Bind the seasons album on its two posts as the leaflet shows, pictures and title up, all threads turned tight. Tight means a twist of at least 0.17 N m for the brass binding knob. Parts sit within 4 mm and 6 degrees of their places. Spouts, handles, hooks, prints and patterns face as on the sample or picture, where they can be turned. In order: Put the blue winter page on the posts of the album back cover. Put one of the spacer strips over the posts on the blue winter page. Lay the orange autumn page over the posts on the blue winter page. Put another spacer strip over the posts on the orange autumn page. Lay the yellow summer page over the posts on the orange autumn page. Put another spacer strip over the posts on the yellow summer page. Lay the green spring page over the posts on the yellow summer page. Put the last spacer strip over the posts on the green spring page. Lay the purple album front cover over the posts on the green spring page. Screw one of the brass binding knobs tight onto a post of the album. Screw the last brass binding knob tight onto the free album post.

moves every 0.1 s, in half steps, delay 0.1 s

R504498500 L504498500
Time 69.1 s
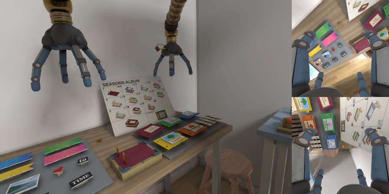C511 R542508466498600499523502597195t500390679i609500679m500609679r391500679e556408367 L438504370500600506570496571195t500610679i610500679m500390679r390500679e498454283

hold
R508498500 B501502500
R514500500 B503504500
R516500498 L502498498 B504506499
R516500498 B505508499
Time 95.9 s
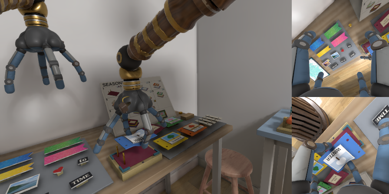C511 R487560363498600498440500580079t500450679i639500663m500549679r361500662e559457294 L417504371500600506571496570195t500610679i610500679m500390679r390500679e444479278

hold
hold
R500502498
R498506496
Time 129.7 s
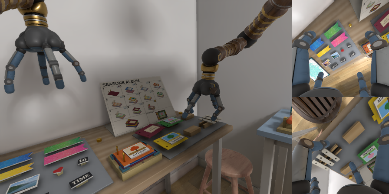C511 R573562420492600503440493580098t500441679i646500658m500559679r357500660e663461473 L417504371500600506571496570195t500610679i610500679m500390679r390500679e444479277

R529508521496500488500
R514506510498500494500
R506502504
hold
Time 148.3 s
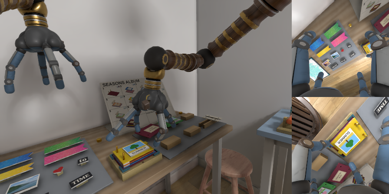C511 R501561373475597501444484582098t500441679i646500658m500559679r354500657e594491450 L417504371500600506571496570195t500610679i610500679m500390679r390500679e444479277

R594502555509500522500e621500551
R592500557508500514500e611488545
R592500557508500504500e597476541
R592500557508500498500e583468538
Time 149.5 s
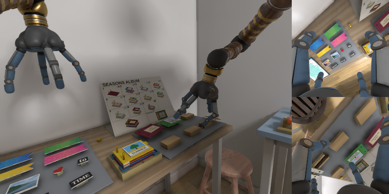C511 R561561413473595512444474579098t500441679i646500658m500559679r354500657e656465473 L417504371500600506571496570195t500610679i610500679m500390679r390500679e444479277

R588502562487500470500e541408519
R580504558485500472500e530416513
R567506550487500474500e516434510
R547506535491500482500e502456506
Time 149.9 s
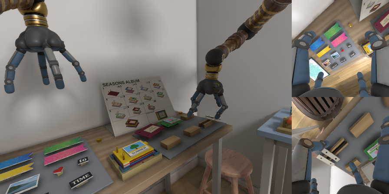C511 R580562426493600503440493580098t500441679i646500658m500559679r354500657e665447476 L417504371500600506571496570195t500610679i610500679m500390679r390500679e444479277

R527506519496500490500
R514504510498500494500
hold
hold
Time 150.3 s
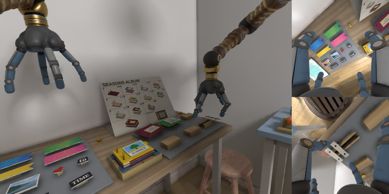C511 R586563430500600500440500580098t500441679i646500658m500559679r354500657e666444476 L417504371500600506571496570195t500610679i610500679m500390679r390500679e444479277

hold
hold
R502506498t500501500m500498500r501500501
R502514498i498500502r503500502
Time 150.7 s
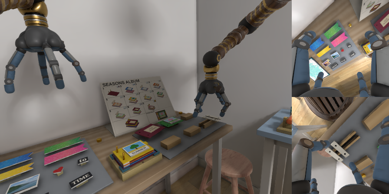C511 R586564430500600500440500580098t500441679i646500658m500559679r354500657e665445476 L417504371500600506571496570195t500610679i610500679m500390679r390500679e444479277

R502522498i499500500r501500501
R500526498t500501500i501500499r499500499
R500526498500500500500
R502524500t500503500m500497500
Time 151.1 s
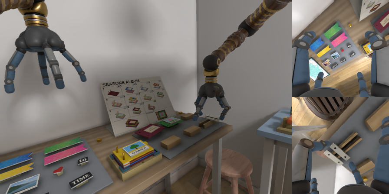C511 R586570430500600500440500580095t500442679i646500657m500557679r354500658e665449475 L417504371500600506571496570195t500610679i610500679m500390679r390500679e444479277

R502516498t500505500m500495500
R502508498t500505500m500495500
R502504500t500505500m500496500
Rt500501500i498500502r502500502
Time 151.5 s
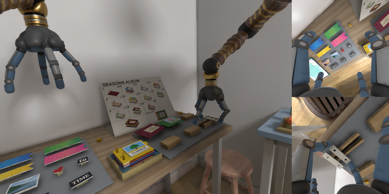C511 R586572430500600500440500580086t500447679i647500657m500553679r354500657e665451475 L417504371500600506571496570195t500610679i610500679m500390679r390500679e444479277

Ri496500503m500497499r503500503
Rt500501500i496500504r504500503
Rr503500503
Ri498500502
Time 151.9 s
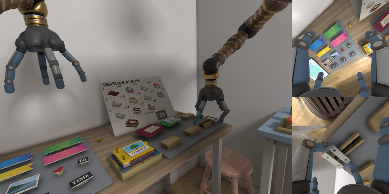C511 R586572430500600500440500580085t500447679i643500660m500552679r358500661e665451475 L417504371500600506571496570195t500610679i610500679m500390679r390500679e444479277

R502498500i499500500r501500501
R502494500i501500499r500500499
R502488498i500500499r499500499
R502474498i499500501r501500500e498478506
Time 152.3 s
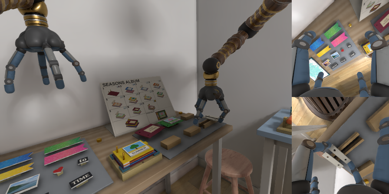C511 R586571430500600500440500580085t500447679i642500661m500552679r358500661e665451475 L417504371500600506571496570195t500610679i610500679m500390679r390500679e444479277

R502462498e496466508
R502464498e498470506
R502474500e502484502
R502486498e498490502
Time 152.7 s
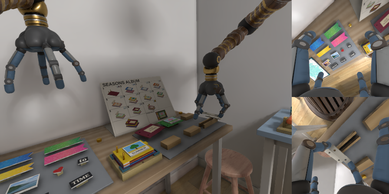C511 R586564430500600500440500580085t500447679i641500662m500552679r360500662e665445476 L417504371500600506571496570195t500610679i610500679m500390679r390500679e444479277

Re498496502
hold
hold
hold
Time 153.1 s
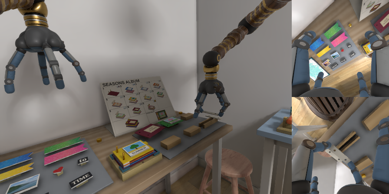C511 R586563430500600500440500580085t500447679i641500662m500552679r360500662e665444476 L417504371500600506571496570195t500610679i610500679m500390679r390500679e444479277

R492500492502500504500
R480498483504500508500
R459496469508500514500
R441496456511500520500
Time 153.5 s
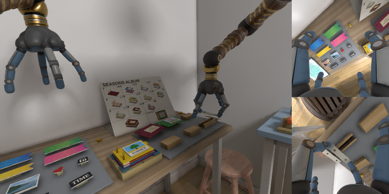C511 R580563426494600503440494580085t500447679i641500662m500552679r360500662e664449476 L417504371500600506571496570195t500610679i610500679m500390679r390500679e444479277

R426496446513500526500e466572491
R420496440515500530500e458582485
R418496438513500528500e450582483
R418496440509500524500e441578480
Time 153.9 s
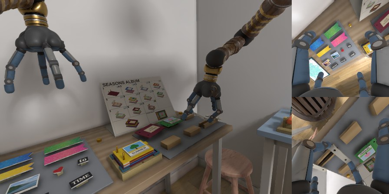C511 R562562414475596512443475579085t500447679i641500662m500552679r360500662e654467473 L417504371500600506571496570195t500610679i610500679m500390679r390500679e444479277

R418494440505500520500e431570478
R416494440500500514500e423560480
R416494442496500510500e419552478
R416496444494498506500e421544476
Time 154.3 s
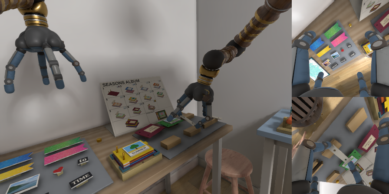C511 R543561401465593513447469579085t500447679i641500662m500552679r360500662e637481467 L416504371500600506571496570195t500610679i610500679m500390679r390500679e444479277

R416494444494498506500e421540474
R416494444494498506500e423536470
R418494442492498506500e425532468
R418494442492498506500e425528466
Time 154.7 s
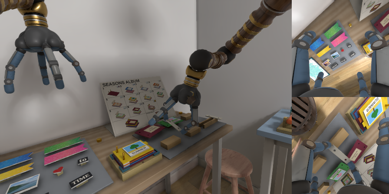C511 R524560388462592508447472580085t500447679i641500662m500552679r360500662e619489460 L416504371500600506571496570195t500610679i610500679m500390679r390500679e444479277

R416494442492498506500e423524464
R416494444492498504500e421518462
R414494444494500496500e407510457
R414492444496500488500e394504447
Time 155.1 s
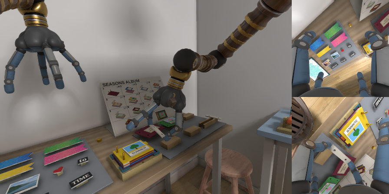C511 R504560375463593503446476581085t500447679i641500662m500552679r360500662e599493451 L417504371500600506571496570195t500610679i610500679m500390679r390500679e444479277

R420492446497498480500e394504435
R427494452497500474500e392492433
R427494454497500474500e390476433
R427494454497500474500e390466429
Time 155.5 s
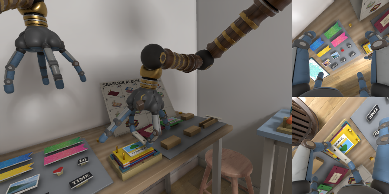C511 R487559363482598501443488581085t500447679i641500662m500552679r360500662e574491435 L416504371500600506571496570195t500610679i610500679m500390679r390500679e444479277

R435496456497500474500e400464427
R445498462497500480500e420470430
R461502471498500486500e444478446
R482504487500500494500
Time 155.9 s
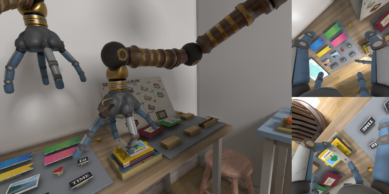C511 R475559354500600500442500581085t500447679i641500662m500552679r360500662e556484420 L416504371500600506571496570195t500610679i610500679m500390679r390500679e444479277

R496504496
R502502500
hold
hold
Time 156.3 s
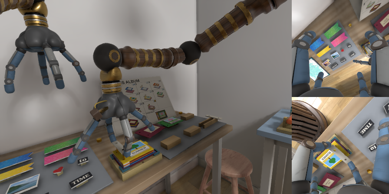C511 R474560354500600500442500581085t500447679i641500662m500552679r360500662e556484419 L417504371500600506571496570195t500610679i610500679m500390679r390500679e444479277

R502498500500500500500
hold
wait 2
R502500500
R502504500
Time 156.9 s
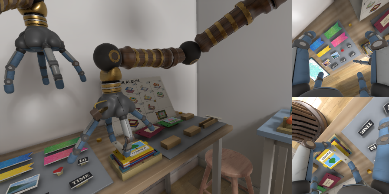C511 R474560354500600500442500581085t500447679i641500662m500552679r360500662e555484419 L416504371500600506571496570195t500610679i610500679m500390679r390500679e444479277

R502504500
R504504500
R504508500
R502510500
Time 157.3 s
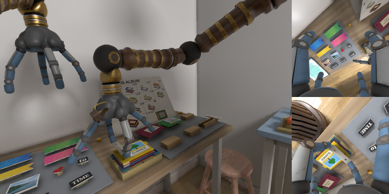C511 R474561354500600500442500581085t500447679i641500662m500552679r360500662e556485419 L416504371500600506571496570195t500610679i610500679m500390679r390500679e444479277

R502514500
R502518500
R504520500
R504518500m500499500r499500500
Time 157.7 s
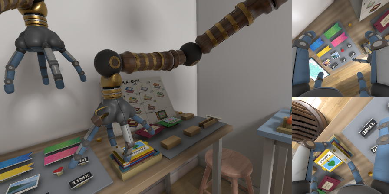C511 R474566354500600500442500581085t500447679i641500662m500552679r360500662e556487417 L416504371500600506571496570195t500610679i610500679m500390679r390500679e444479277

R502510500t500501500r499500500
R502504498t500499500m500501500r501500500
Rt500498500m500501500
Rt500497500m500502500
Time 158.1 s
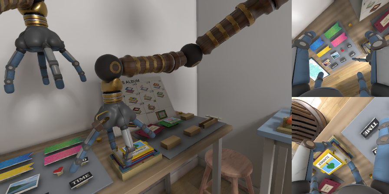C511 R474568354500600500442500581087t500446679i641500662m500553679r360500662e557487417 L416504371500600506571496570195t500610679i610500679m500390679r390500679e444479277

Rt500497500m500503500
Rt500495500i502500498m500506500r497500498
Ri503500497
Rt500498500i504500496r497500499
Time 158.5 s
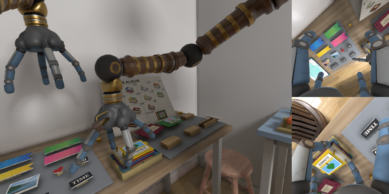C511 R474568354500600500442500581096t500442679i641500661m500557679r359500661e557487417 L416504371500600506571496570195t500610679i610500679m500390679r390500679e444479277

R504496500r497500499 Lt500497500i497500500m500503500r503500500
R504490500i502500498r497500498 Lt500492500i491500500m500509500r509500500
R504484502i502500499 Lt500488500i488500500m500512500r512500500
R508474508500500504500 Lt500490500i489500500m500511500r511500500
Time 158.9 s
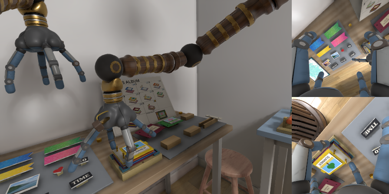C511 R474567354500600500442500581099t500441679i645500658m500559679r355500659e557487418 L416504371500600506571496570187t500604679i603500679m500397679r397500679e444479277

R514466516500500508500e515492530 Lt500492500i489500500m500511500r511500500
R529468533502500514500e537498553 Lt500495500i489500500m500511500r511500500
R543476551503500522500e564514568 Lt500495500i490500500m500510500r510500500
R554484563503500528500e586520580 Lt500494500i496500500m500504500r504500500
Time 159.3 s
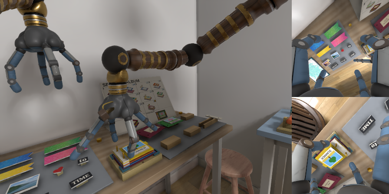C511 R478560360491600501442494581099t500441679i646500657m500559679r354500658e566488429 L416504371500600506571496570162t500593679i589500679m500411679r411500679e444479277

R558490568505500530500e589494590 Lt500492500i497500500m500503500r503500500
R560494572505500528500e592486587 Lt500497500i490500500m500510500r510500500
R562494574505498528500e606500575 Lt500503500i499500500m500501500r501500500
R562496574505500522500e616522555 Lt500498500i501500500m500499500r499500500
